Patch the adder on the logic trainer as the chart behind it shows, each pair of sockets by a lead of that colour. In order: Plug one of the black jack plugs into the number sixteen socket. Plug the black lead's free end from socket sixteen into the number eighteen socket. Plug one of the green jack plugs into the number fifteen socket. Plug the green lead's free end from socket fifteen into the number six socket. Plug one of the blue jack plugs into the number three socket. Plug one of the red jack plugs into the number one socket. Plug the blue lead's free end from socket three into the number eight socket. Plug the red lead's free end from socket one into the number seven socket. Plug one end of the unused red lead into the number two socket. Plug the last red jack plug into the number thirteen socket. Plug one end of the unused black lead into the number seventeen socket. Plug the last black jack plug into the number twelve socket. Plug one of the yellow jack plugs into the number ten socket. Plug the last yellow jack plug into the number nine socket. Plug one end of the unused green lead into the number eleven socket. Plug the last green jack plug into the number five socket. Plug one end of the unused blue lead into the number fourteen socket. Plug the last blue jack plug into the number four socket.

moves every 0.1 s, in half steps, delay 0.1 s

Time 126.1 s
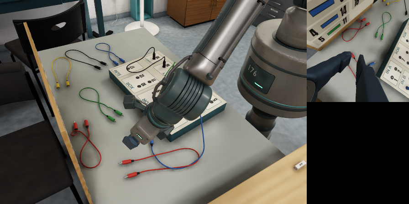C543 R488624350460588528557500582019e569509385

hold
hold
hold
R502498506
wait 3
R491508501500500500497
R484522501500496500500
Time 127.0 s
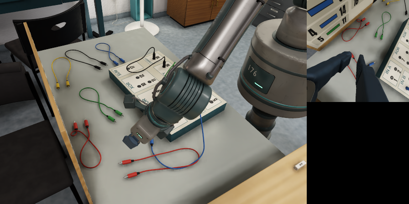C543 R488624350461588528557500582019e569509385

R478532503500484507500
R479530502501468516500
R486528500505454523500
R489526497507448526500
R492524497507450525500
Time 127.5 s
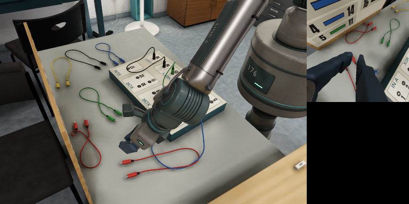C543 R483631350449583521541503591016e567512384

R493522498509456525500
R494520500511458526500
R494520499513460528500
R492520501515458531500
R492522498516456534500
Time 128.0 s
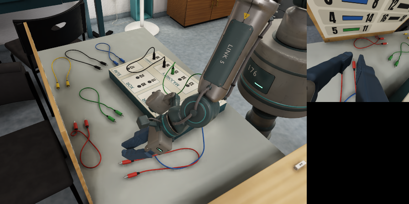C543 R481638349427568504503498600016e567514383

R494524499515460532500
R497524497512470527500
R496522499506484517500
R499522502503494508500
R498510504
